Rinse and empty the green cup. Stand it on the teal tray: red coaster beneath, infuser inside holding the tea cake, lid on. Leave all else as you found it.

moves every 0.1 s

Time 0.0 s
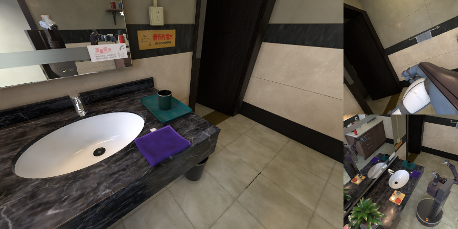C534 R595526300460535585587485547081t513490603i518589604m503590605r489590602l476588586e605570215 E481534

R499500501
R498498501
R498495500e500496500
R498491500e499491499
R499486501e499487499
R499482501e500483500
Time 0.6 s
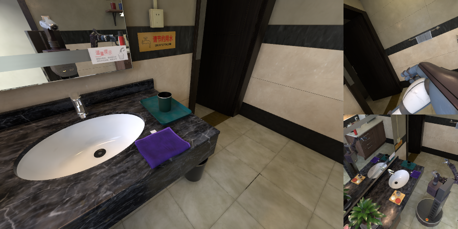C534 R595526300460535585587485547081t513490603i518589604m503590605r489590602l476588586e605569215 E481534

R498479501e501480501
R498474501e502476502
R499475501e501476501
R499479500e500480500
R499482500e499483499
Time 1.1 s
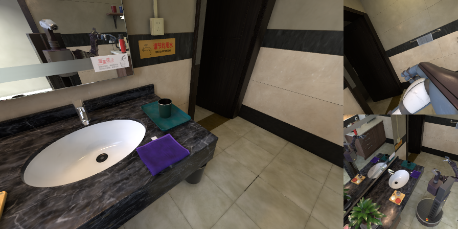C534 R595524300460536585587485547081t513490603i518589604m503590605r489590602l476588586e606568215 E481534

R498479501e500481500
R498477501e500478501
R498478501e500479500
R499479501e500480500
R499480500e500481500
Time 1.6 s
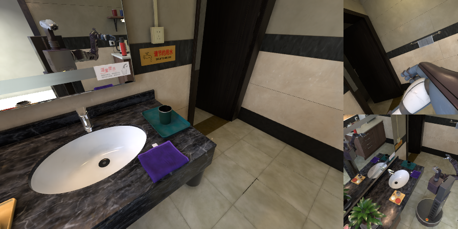C534 R595524300460535585587485547081t513490603i518589604m503590605r489590602l476588586e606568216 E481534

R498482500e500483500
R498483501e500484500
R498482501e500483500
R499483501e499483499
R499481501e499482500
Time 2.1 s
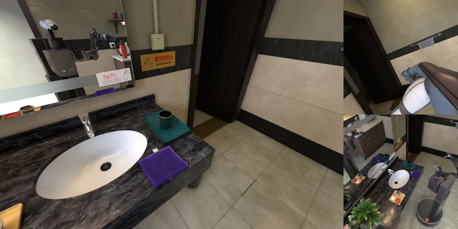C534 R595524300460535585587485547081t513490603i518589604m503590605r489590602l476588586e606568215 E481534

R498479501e500480500
R498479501e500480500
R498478501e500479500
R499477501e500479500
R498478500e500479500
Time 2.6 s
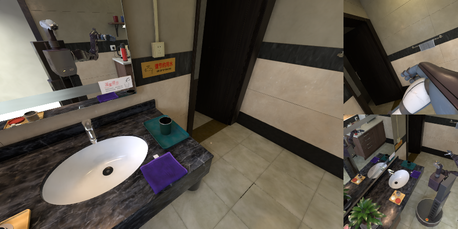C534 R595524300460535585587485547081t513490603i518589604m503590605r489590602l476588586e606567216 E481534

R498482500e499482499
R498481501e500482500
R499481501e500482500
R499481501e500482501
R498481501e500482500
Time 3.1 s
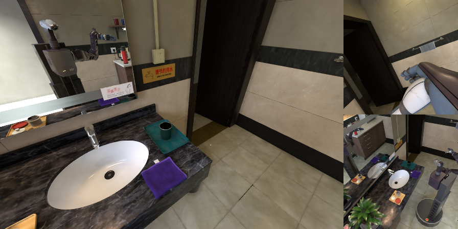C534 R595524300460535585587485547081t513490603i518589604m503590605r489590602l476588586e606568216 E481534

R498481501e500482500
R498481501e500482500
R498482501e500483500
R498483501e499484500
R498486500e498487498
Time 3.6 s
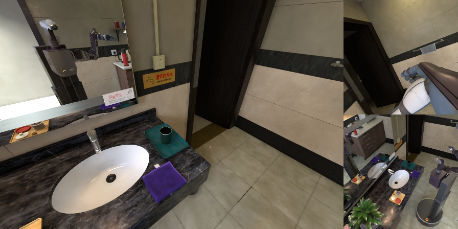C534 R595524300460535585587485547081t513490603i518589604m503590605r489590602l476588586e606568216 E481534

R498491500e498491498
R498496501
hold
hold
hold
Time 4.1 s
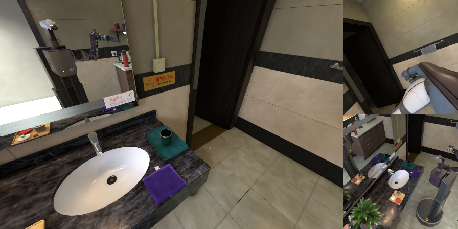C534 R595525300460535585587485547081t513490603i518589604m503590605r489590602l476588586e605570215 E481534

R498499500
E501500
E514505
E541515
E575528
E604539
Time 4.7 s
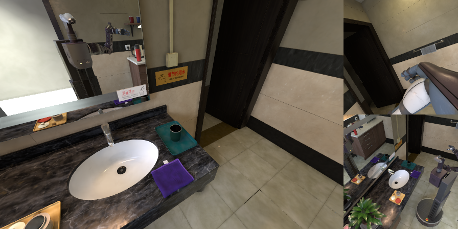C537 R604524287472535589592485535081t513490603i518589604m503590605r489590602l476588586e603568202 E489537

E619545
E614543
E589534
E554520
hold
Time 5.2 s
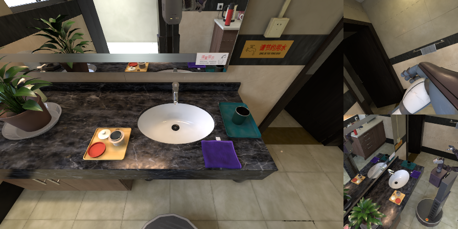C548 R619520229520535591598485484081t513490603i518589604m503590605r489590602l476588586e576564156 E519548

hold
hold
hold
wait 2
B500500501
B500500507
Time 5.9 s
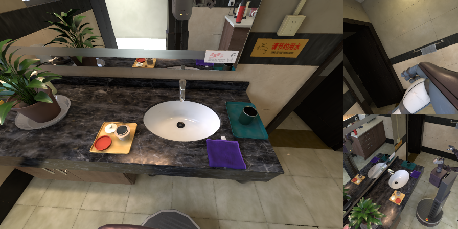C549 R619520225523535591597485481081t513490603i518589604m503590605r489590602l476588586e573564153 E521549

B501500517
B502500528
B503499538
B503499548
B503499556
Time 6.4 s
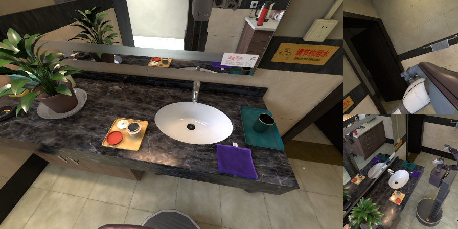C549 R619520225523535591597485481081t513490603i518589604m503590605r489590602l476588586e572564152 E521549

B504499565
B505499572
B505499577
B505500579
B505499582
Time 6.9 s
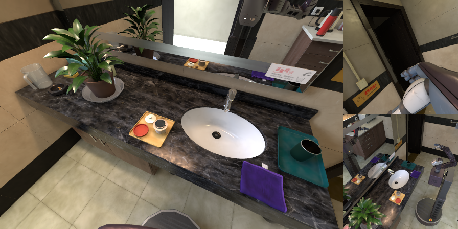C549 R619520225523535591597485481081t513490603i518589604m503590605r489590602l476588586e571564151 E521549

B506499583
B505499582
B505499580
B505499578
B505499571
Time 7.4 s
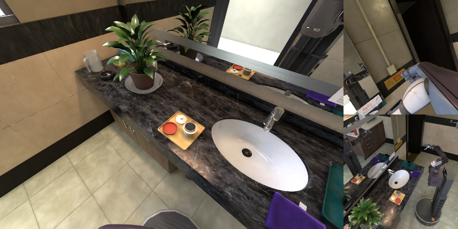C549 R619520225523535591597485481081t513490603i518589604m503590605r489590602l476588586e571564151 E521549

B504500566
B504500559
B503499550
B502499540
B502500530
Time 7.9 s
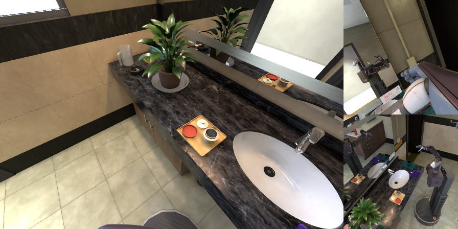C549 R619520225523536591597485481081t513490603i518589604m503590605r489590602l476588586e572564152 E521549

B502500519
B501500508
hold
hold
hold
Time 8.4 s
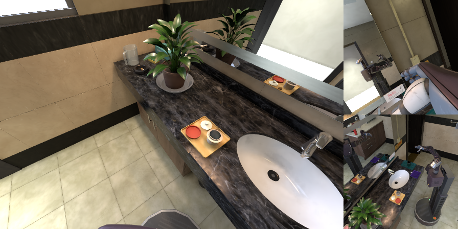C549 R619520225523535591597485481081t513490603i518589604m503590605r489590602l476588586e573564153 E521549

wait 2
E495500
E475499
E445498
E410497
E380496
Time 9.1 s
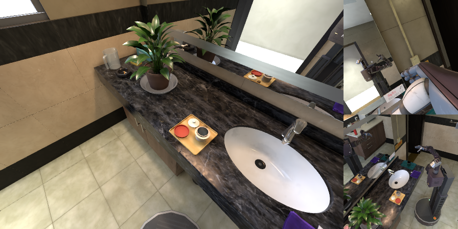C548 R618520247507535593599485499081t513490603i518589604m503590605r489590602l476588586e586564168 E510548

E360495
E352494
E356494
E373495
E401496
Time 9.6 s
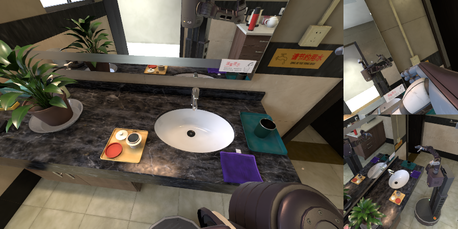C547 R577520322443535574574485565081t513490603i518589604m503590605r489590602l476588586e605565241 E468547

E436498
hold
hold
hold
hold
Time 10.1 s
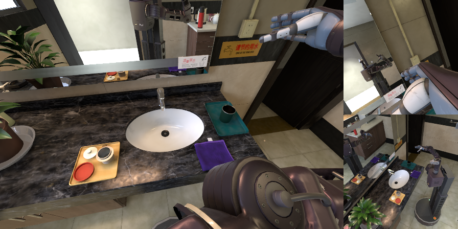C546 R555520336428535559558485580081t513490603i518589604m503590605r489590602l476588586e600565264 E456546

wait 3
R498499501
R496498503501500498500
R493496507501500495500
R489494512502499493500
R485492517503499491500
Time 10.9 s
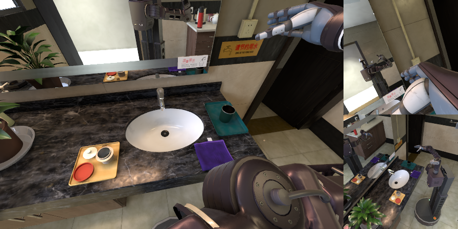C546 R553519338429538560557482580081t513490603i518589604m503590605r489590602l476588586e600562267 E456546

R480491521504499489500e500480519
R475490525504498486500e499473522
R470492529505497485500e496474527
R463495533506495483500e492475534
R457499536506494483500e489476537
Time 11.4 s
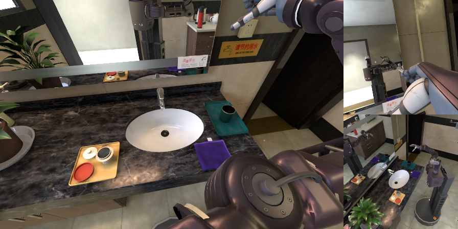C546 R542516351437549560548464580081t513490603i518589604m503590605r489590602l476588586e599549281 E456546

R450505538506493482500e484478542
R444513539507492482500e479484546
R439523539507490481500e474490548
R434534537506489482500e471498548
R432546533505488483500e466508548
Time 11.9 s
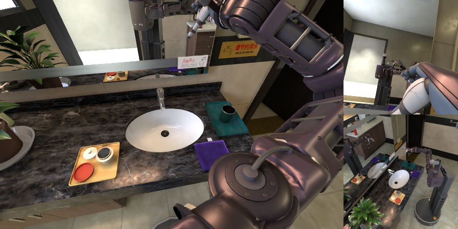C546 R515523371447562557519443580081t513490603i518589604m503590605r489590602l476588586e587542305 E456546

R432557528504487484500e465519544
R433569522503486485500
R437579514502486487500e465537531
R442588505501487489500e466549524
R449590495500489492500e469559514
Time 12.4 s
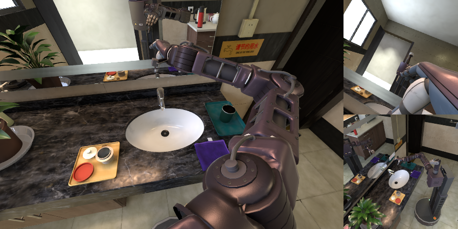C546 R479562383452574548482439577081t513490603i518589604m503590605r489590602l476588586e568558324 E456546

R454588488499491498500e471567503
R461571486497496508500e473568493
R470549488495503518500e474568483
R483526496493510526500e475563476
R496513504492516531500e476558470
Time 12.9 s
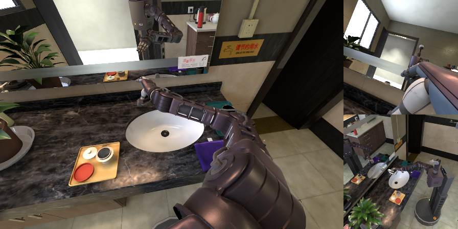C546 R462593378440569542487441579081t513490603i518589604m503590605r489590602l476588586e553593320 E456546

R510507511491519533500e477552467
R522509514490522533500e478546463
R531514513491523530500
R537521511491523527500
R540526507492523523500
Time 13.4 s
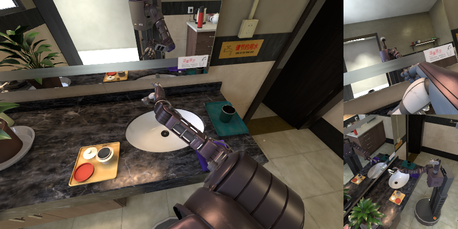C546 R473601385428536560550467580081t513490603i518589604m503590605r489590602l476588586e543616301 E456546

R542530504492522520500
R540529500493520516500
R537528497495518513500e490514472
R532525495496516510500
R526522494496513507500
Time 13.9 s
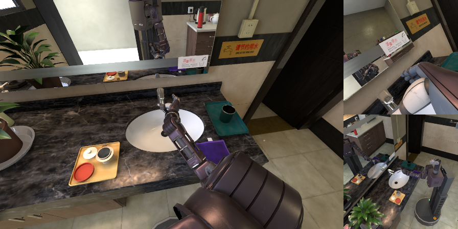C546 R494616386444526578580494560081t513490603i518589604m503590605r489590602l476588586e536625284 E456546

R519516494497509505500
R513511495498506503500
R506504498
hold
hold
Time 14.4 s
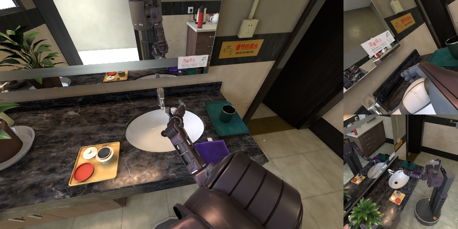C546 R501621384450526583586500552081t513490603i518589604m503590605r489590602l476588586e535627280 E456546

R499499499
hold
Rt500499500i500501500
Rt500494498i500507497m500504498r500502499
Rt498487493i500515492m500511494r500508496l500504497
Rt500483489i500517489m500514491r500513492l499510492
Rt501485488i500514489m500513490r500513491l499513489
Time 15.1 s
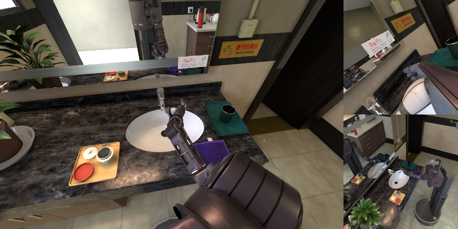C546 R501621384450526583586500552081t511477597i518600599m503600600r489598598l477591584e535627280 E456546

Ri500511491m500511491r500513490l498513488
Ri500507493
Ri500502497r500505496
Rl499503496
R499503504500501500500t500506506i500486510m500488509r500488509l502495505
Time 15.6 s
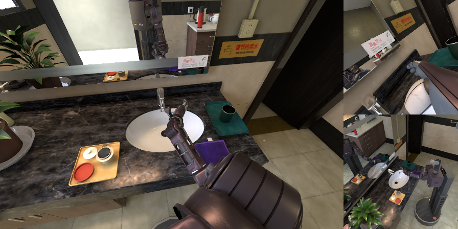C546 R501621384450526583586500552081t513469589i518610590m503610591r489610589l475604572e535627280 E456546

R499509513t500512509m500488509l502495505
R498515525500501500500i500493505m500490508r500494504l501495505
R498520536500501500500t500507504i500498501m500498501r500496502l500497503
R496520542500502500500i500494503m500498500
R495515542t500494496i500498501m500499500e481487535
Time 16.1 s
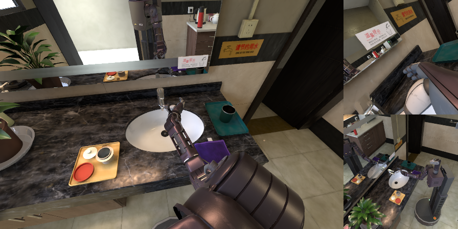C546 R499630401452526584587500550081t513481598i518596600m503598600r489598597l476595580e527624289 E456546

R494508539t499498499m500499501e483484535
R494503536500500500500t499501501e484482533
R495496527
R497487516t500507503i500497502m500498501
R499481506t501519506i500489505m500494502
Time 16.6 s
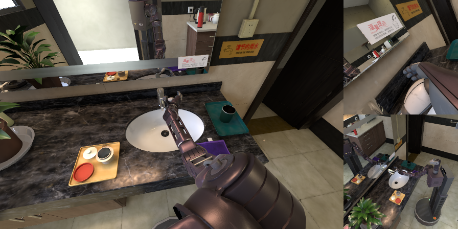C546 R497628415452526584587500550081t511483599i518596600m503596601r489598597l476595580e521617303 E456546

R499478502t501500500i500501500m500501500
R499480501t502494498i500504498
R499481502t503489496
R499485501t504493497
Rt505496498
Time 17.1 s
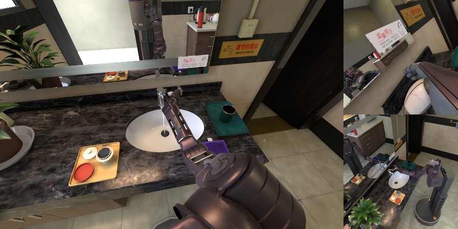C546 R497620416452526584587500550081t511479598i518597600m503598601r489598597l476595580e521616305 E456546

hold
Rt506499500
Rt506500500
Rt505501500
R501500493t504501500
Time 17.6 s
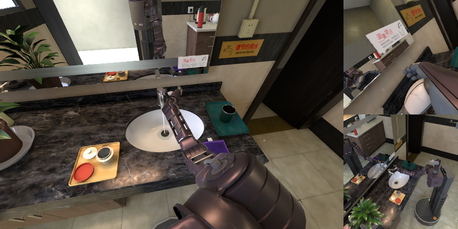C546 R497620416452526584587500550081t515479598i518597599m503598601r489598597l476595580e522615305 E456546

R503501482t503502501
R508504469500501500500e516515476
R515506458500502500500t497501501e521519466
R526506454499505500500t495501501e523518461
R541504458498510500500e523514463
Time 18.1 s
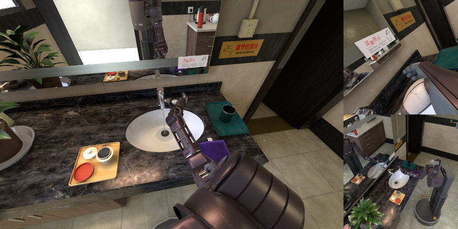C546 R506622398456527586589500545081t514481599i518597599m503598601r489598597l476595580e529623292 E456546

R550502465497513500500t498501500e522509468
R555502469496514499500e520507471
R556502470496515499500e518505473
R556502470497515499500e517503474
R556501470497516499500e517501475
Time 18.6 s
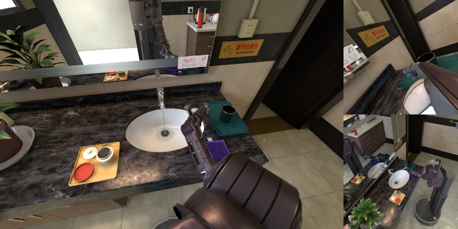C546 R532623384477532592597502524081t513482599i518597599m503598601r489598597l476595580e540626277 E456546

R556502470496516499500e516500476
R556502470496515499500e515499478
R556502470496515499500e514498478
R556504473496516499500e513497482
R556507478496515499500e513497489
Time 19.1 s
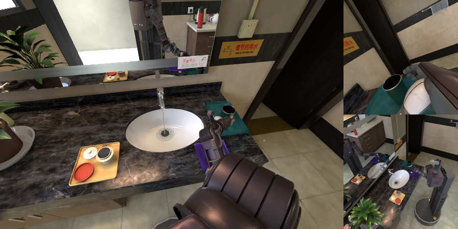C546 R562625369502539592600501498081t513482599i518597599m503598601r489598597l476595580e548626265 E456546

R549514492497513499500e510497500
R535521512498509499500e504498516
R520523524499505500500e499498524
R509519523
R502511514
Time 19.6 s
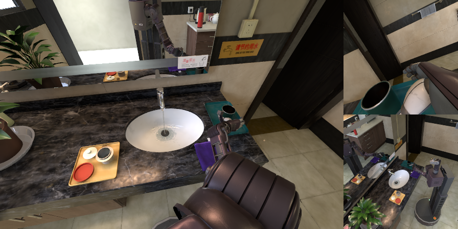C546 R579635374514542590599500484081t513482599i518597599m503598601r489598597l476595580e550624271 E456546

R499504505
hold
R499499500
hold
hold
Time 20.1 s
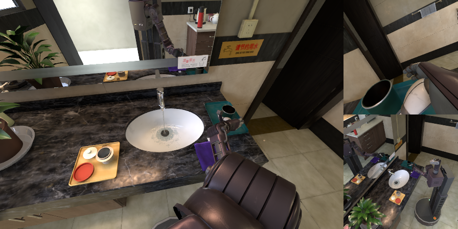C546 R579635375514542590599500484081t513482599i518597599m503598601r489598597l476595580e550624273 E456546

hold
R498499499
hold
hold
hold
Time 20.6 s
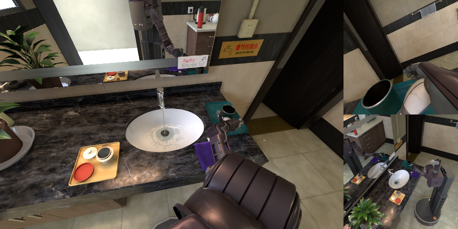C546 R579635375514542590599500484081t513482599i518597599m503598601r489598597l476595580e549624272 E456546

hold
hold
hold
hold
hold
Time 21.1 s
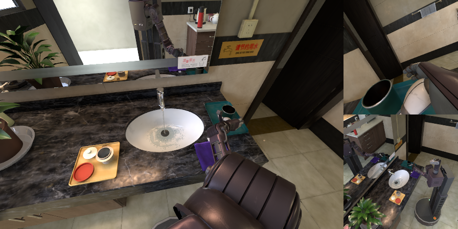C546 R579635375514542590599500484081t513482599i518597599m503598601r489598597l476595580e549624272 E456546

hold
hold
hold
hold
hold
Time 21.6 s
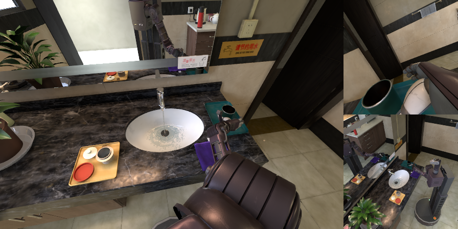C546 R579635375514542590599500484081t513482599i518597599m503598601r489598597l476595580e549624272 E456546

hold
hold
hold
hold
hold
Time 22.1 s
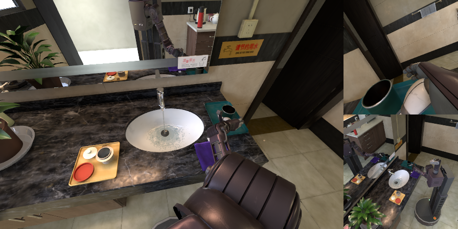C546 R579635375514542590599500484081t513482599i518597599m503598601r489598597l476595580e549624272 E456546

hold
hold
hold
hold
hold
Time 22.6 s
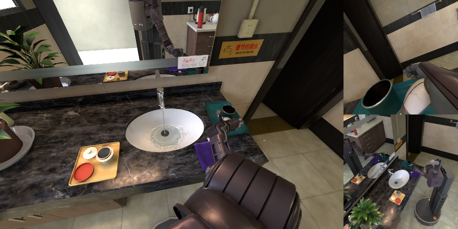C546 R579635375514542590599500484081t513482599i518597599m503598601r489598597l476595580e549624272 E456546

hold
hold
hold
hold
hold
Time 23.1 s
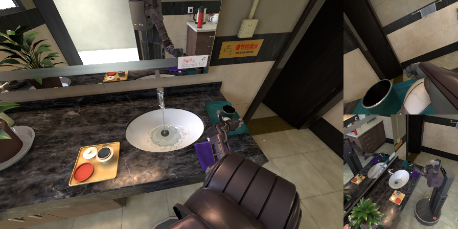C546 R579635375514542590599500484081t513482599i518597599m503598601r489598597l476595580e549624272 E456546

hold
hold
hold
hold
hold
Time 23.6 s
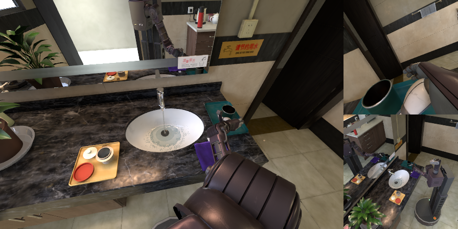C546 R579635375514542590599500484081t513482599i518597599m503598601r489598597l476595580e549624272 E456546

hold
hold
hold
hold
hold
